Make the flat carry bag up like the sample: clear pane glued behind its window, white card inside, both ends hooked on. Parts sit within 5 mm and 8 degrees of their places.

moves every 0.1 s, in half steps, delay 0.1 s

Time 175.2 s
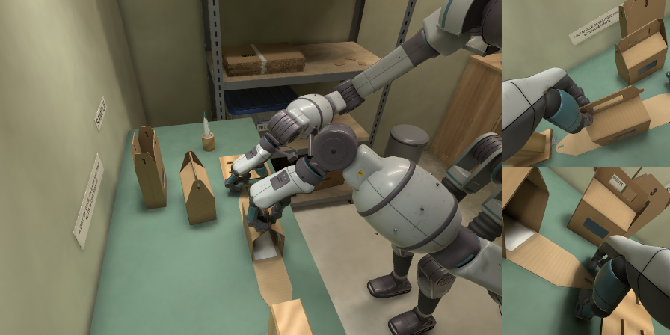C539 R498678435498600503402499481028t524525633i525591635m509554592e597638528 L510640370498599511597500525000t522452652i530433654m506431653e628632317

Ri499501500
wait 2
R500502500
Li499512495m500506497
R500504500
Rt500502500i500499501
R500504500498502498500t500505500i501495501
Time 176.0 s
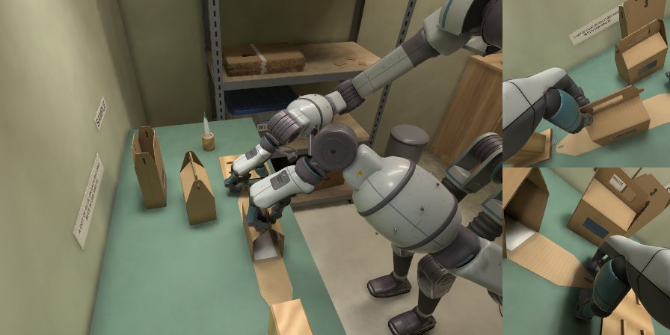C539 R498678435498600503402499481028t524525633i525592635m509554592e597638528 L510640370498599511597500525000t522452652i530433654m506431653e628632317

Rt500509500i501492501
Rt500511500i501489500
Rt500500499i500499500
Rt500501499i500498499m500500497
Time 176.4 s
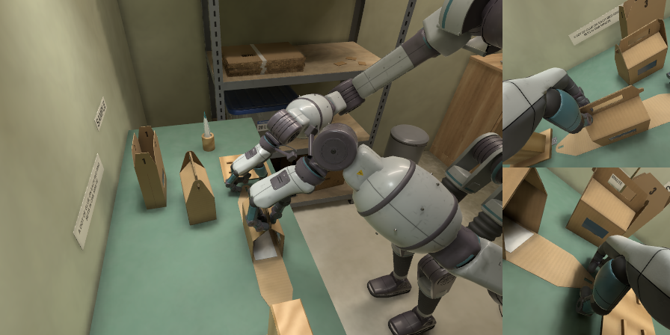C539 R498678435498600502402499482019t524531634i525586636m509554592e597638527 L510640370498599511597500525000t522452652i530433654m506431653e628632317

Rm500499496
Rt500503499i500497499
R502502500m500500496
Rm500500496
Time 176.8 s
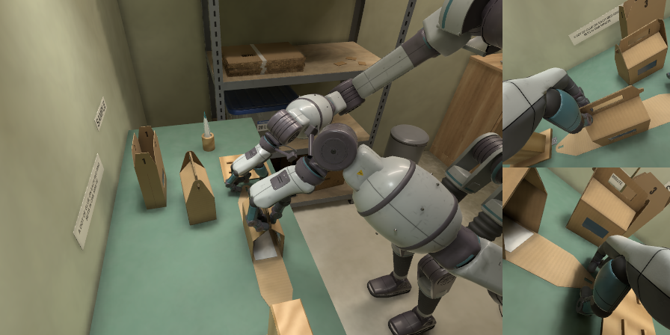C539 R498678435499600502402499482019t524530633i525586635m509553589e597638528 L510640370498599511597500525000t522452652i530433654m506431653e628632317

Rm500500496
R500502500502498500500m500500496
R500494500
R500484500
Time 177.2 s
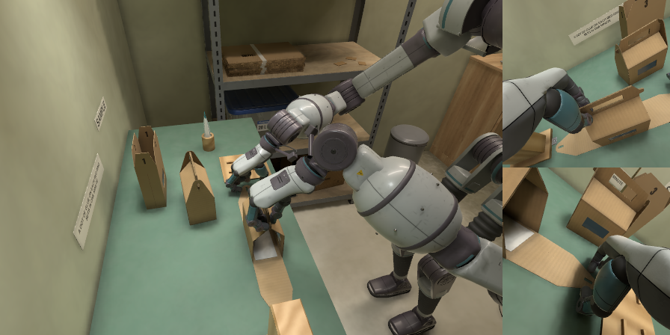C539 R498678435498600503402499481019t524531633i525586635m509554584e597638528 L510640370498599511597500525000t522452652i530433654m506431653e628632317

R498470498498500500500i501496499m500501498
R498458496492500499500i500497500m500501499
R501446490486498497500t501502500i500498500m500501501 L500500500
R504438482484498496500m500500502
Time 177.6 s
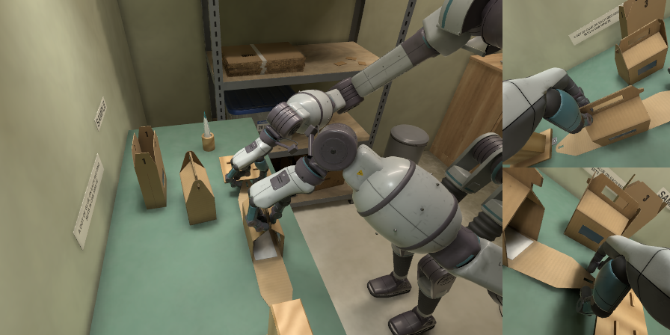C539 R498671434499600499402499481017t524532633i525584635m509555582e596637528 L510640370498599511597500525000t522452652i530433654m506431653e628632317

R505434474480500496500t500501500i500499500m500500503
R505438468479500494500t500500501m500499510 Lt504485494
R504462478t500503500i501496500
R501488494496500498500t500499500i500500501
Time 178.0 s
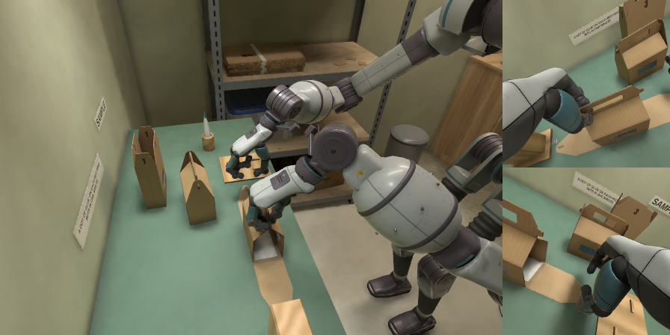C539 R499658428502599485402499481015t524533633i526583635m509554589e595636527 L510640370498599511597500525000t522452652i530433654m506431653e628632317

Rt500502499i500498499m500501500
Rt500501500i500499500m500501501
R500500500t500499500i500499500 L500500500
Rt500501500i500498500m500500499
R501490492496500500500t500502500i500499500m499500500
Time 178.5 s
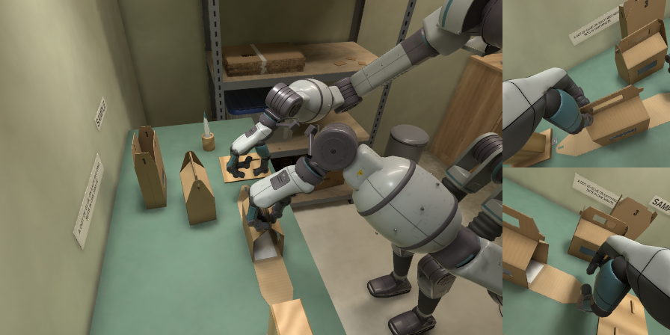C539 R499657428503599485402500481013t525534633i526581635m509555593e594636527 L510640370498599511597500525000t522452652i530434654m506432653e628632317

R505470474486500499500t500501500 L500500500
R506456458478500496500t500503499i501497499m500500498
R509458453476500495500t500501500i500500501m500500501
R509466453478500496500i500499500m501500500
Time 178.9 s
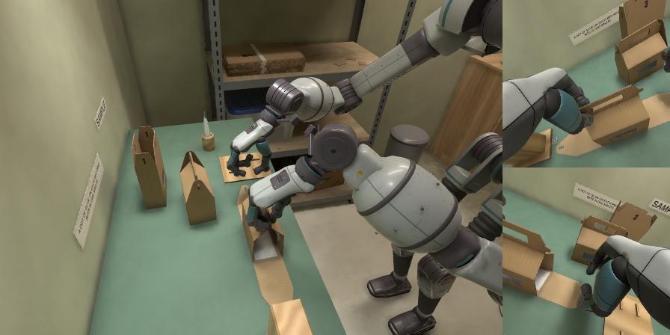C539 R500652423504597476402500481011t525536633i526579635m508555592e594637525 L510639370498599511597500525000t522452652i530434654m506432653e628632317

R509474457482500496500i500500501m500500502
R506482460486500497500t499503500i500496500 L500500500
R506486466488500497500t499504500
R505490470490500497500
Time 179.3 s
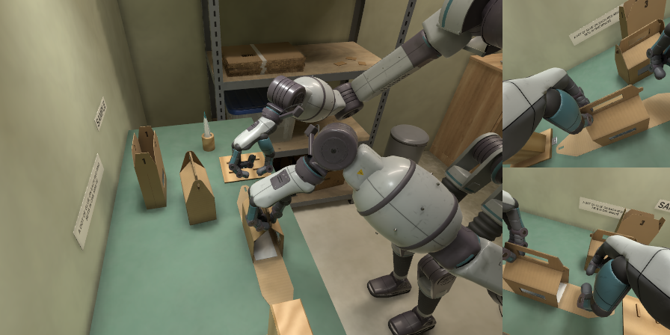C539 R502645412507593464402500481009t525537633i526578635m509555593e594639519 L510639370498599511597500525000t522452652i530434654m506432653e628632317

R505494474494500499500t500499500 Lt502485495
R504500480496500500500t501501499i501497499m500500497
R503510486t500501500i500499500m500499500
R503514494t500501500m500500501
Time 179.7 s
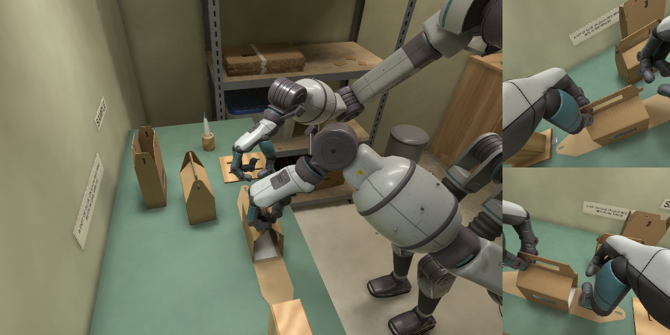C539 R503644407508591459402500481005t524539633i527575635m508555592e594640515 L510639370498599511597500525000t522452652i530434654m506432653e628632317

Rt500502500i500498500m500500499
R500502500t500501500i500501500m500501501
hold
hold
hold
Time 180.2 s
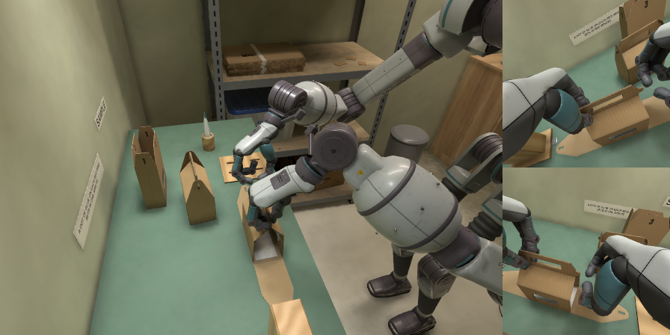C539 R503646406508591459402500481003t524541633i527575635m509555593e595641515 L510639370498599511597500525000t522452652i530434654m506432653e628632317

hold
L502500500
hold
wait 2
R496508522t500498500i499503500
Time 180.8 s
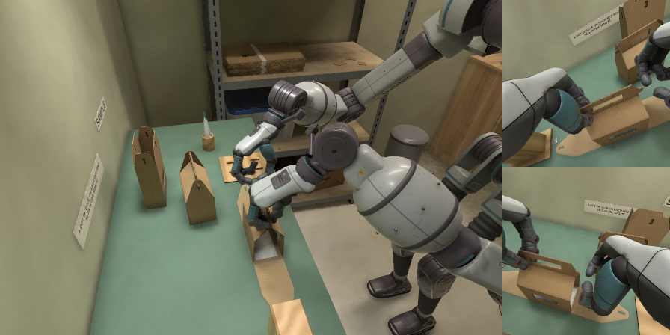C539 R504646406508591459402500481003t524541633i527575635m508555593e595641515 L510639370498599511597500525000t522452652i530434654m506432653e628632317

R489518545
R485532565506500503500t500495500i499505500
R484540571514500503500t500498500i500501500e511488549
R486542559522500504500t500496501i500504500e500484538
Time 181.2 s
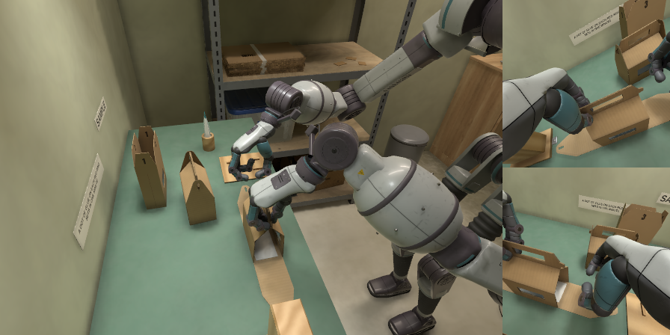C539 R501651416507592461402500481008t524538633i526579635m509555593e597641520 L510639370498599511597500525000t522452652i530434654m506432653e628632317

R487542545528500505500t500498501i500502500
R490544537531500507500t500495500i499505500
R488540535533498508500t500499500i499501500
R488540535533498508500t500496500i499504500
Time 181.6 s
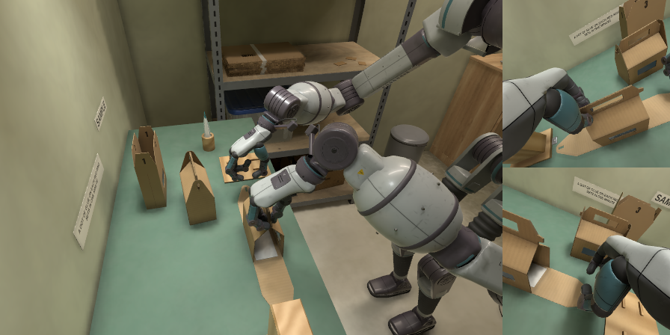C539 R498660427503598481402499481014t524534633i526582635m508555593e596638526 L510639370498599511597500525000t522452652i530434654m506432653e628632317

R490542533531500507500t500498500i500501500 L500500500
R493548527524500505500t500495500i499505500
R494546517516500504500t500492500i499507500
R497536508510500503500
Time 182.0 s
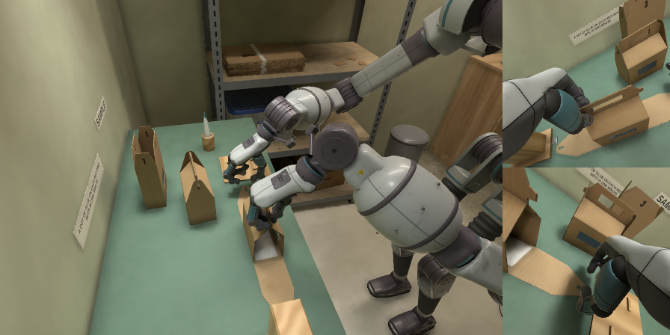C539 R496670434499600501402499480019t524531633i525586635m508555593e595637527 L510639370498599511597500525000t522452652i530434654m506432653e628632317

R500524502
hold
hold
R500500500
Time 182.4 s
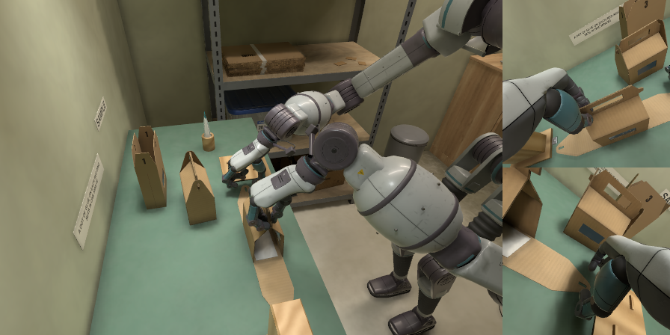C539 R496674435498600504402499480028t524525633i525591635m508555593e596638527 L510639370498599511597500525000t522452652i530434654m506432653e628632317

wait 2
R502504498
R502510498498498500500
R502512500
R500510500500498500500
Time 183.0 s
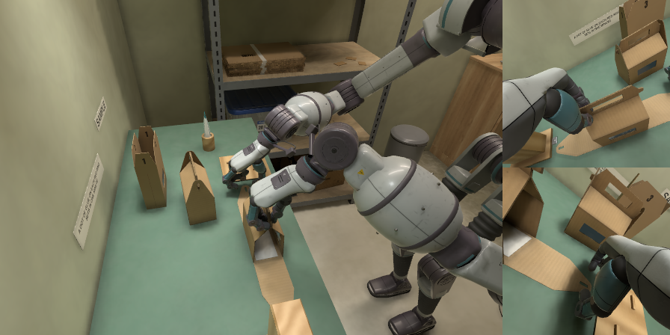C539 R496675435498600503402499479028t524525633i525591635m508555593e596638527 L510639370498599511597500525000t522452652i530434654m506432653e628632317

R500510498
R500510498
R500512500
R500512500
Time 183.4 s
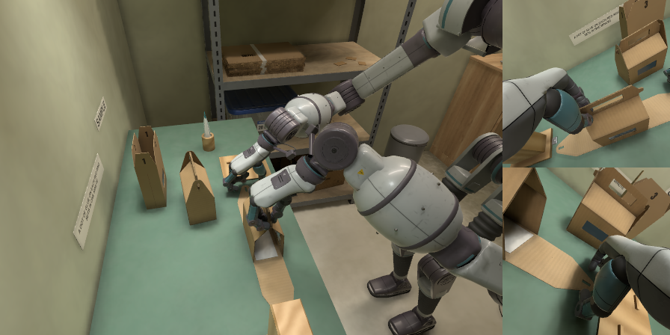C539 R496677435498600503402499478028t524525633i525591635m508555593e597638527 L510639370498599511597500525000t522452652i530434654m506432653e628632317

R500512500
R500500500
hold
hold
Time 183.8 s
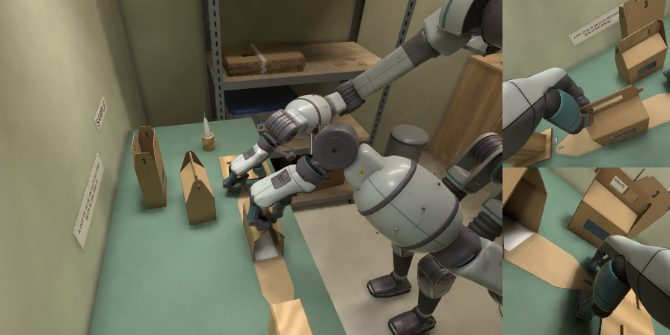C539 R496678435498600503402498478028t524525633i525591635m508555593e598639526 L510639370498599511597500525000t522452652i530434654m506432653e628632317

hold
hold
Lm500506497
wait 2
R500502500i500501500
hold
R500504500t500501500i500499500
Rt500505500i500495500
Rt500508500i501492500
Rt500510500i501490501
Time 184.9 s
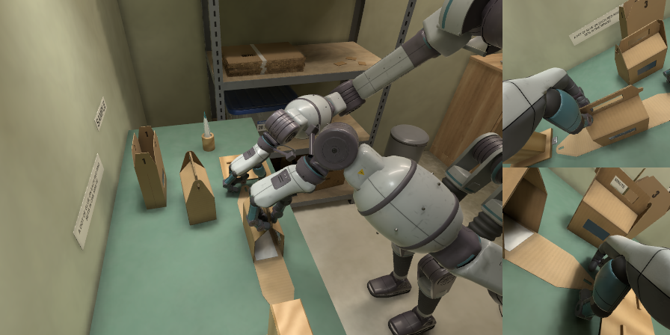C539 R496678435498600503402498478026t524526633i525590635m508555593e598639526 L510639370498599511597500525000t522452652i530434654m506432653e628632317

Rt500501500i500499500m500499499
Rt501502499i501498499m500499496
Rt501505497i501496497
Rm500500496
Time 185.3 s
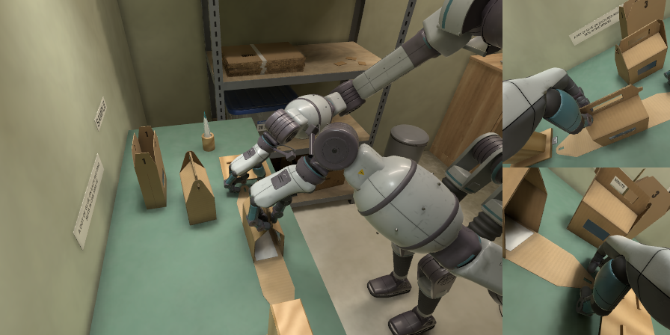C539 R496679435498600503402498478019t524531633i526586635m509554591e598639526 L510639370498599511597500525000t522452652i530434654m506432653e628632317

Rt501507498i501493498m500500496
Rm500500496
Rm500500496
Rm500500496
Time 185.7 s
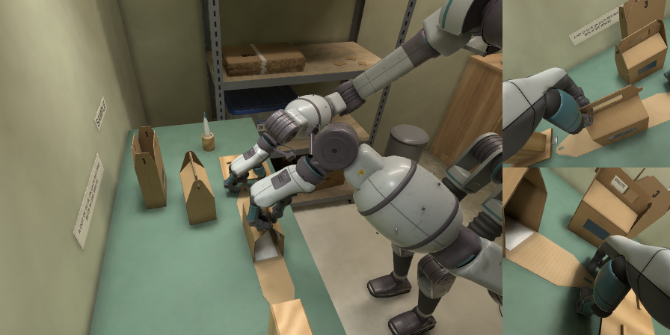C539 R496679435498600503402498478018t524531633i525586634m509554587e598639527 L510639370498599511597500525000t522452652i530434654m506432653e628632317

R500498500
R502492502500500498500m500500496
R500486502t501506498i501494498m500500496
R500482500t500503499i500497499m500501497
